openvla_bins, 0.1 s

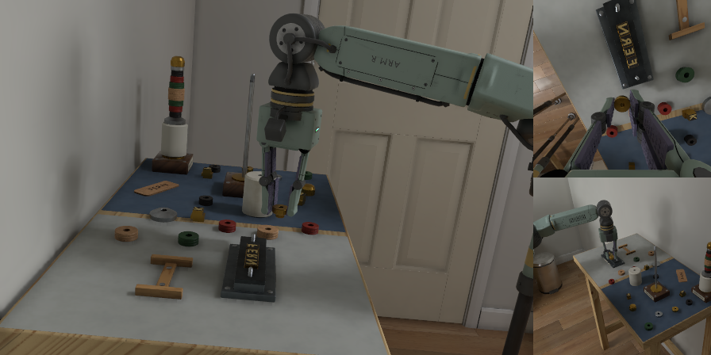R 23 37 838, -9 95 29, -94 -18 28, 23. Base. Camera 1219, 9 -95 -28

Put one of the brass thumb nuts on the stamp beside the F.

124 129 125 130 92 117 34 128 128 128
